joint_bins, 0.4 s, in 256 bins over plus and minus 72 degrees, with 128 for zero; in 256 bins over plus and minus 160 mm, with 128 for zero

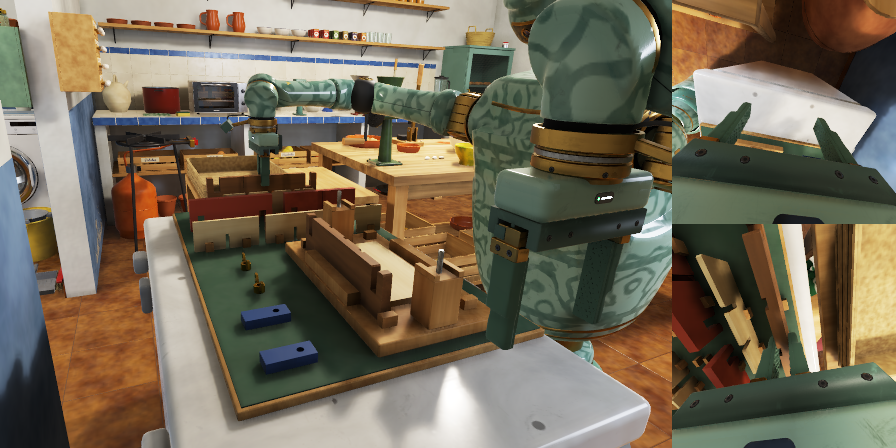R joints 117 64 -104 81 -119 109 -23, 544 -454 88, 0 0 -100, 8 -100 0, 13. L joints 114 71 -83 104 149 -135 1, 468 393 166, -1 0 -100, 100 9 -1, 88. Torso joints 234. Base. Camera 740 632 347, -32 -89 -32, -94 33 4

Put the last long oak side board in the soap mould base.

145 124 130 138 123 152 143 0 128 128 128 128 128 128 128 204 128 128 128 128
